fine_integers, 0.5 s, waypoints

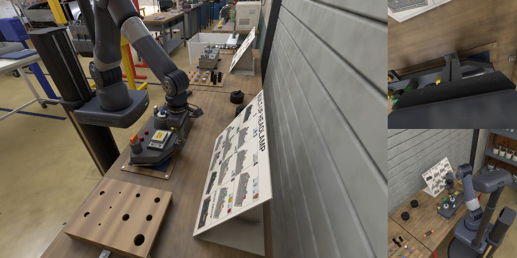R 464 -196 954, 0 0 -100, -3 -100 0, 2. Base. Camera 649 -701 1417, -20 76 -63, 97 23 -3
46380,-19582,95392,-31401,531,18,209,0,0,0

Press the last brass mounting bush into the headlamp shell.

46376,-19567,94850,-31450,534,-37,0,13,16,-2
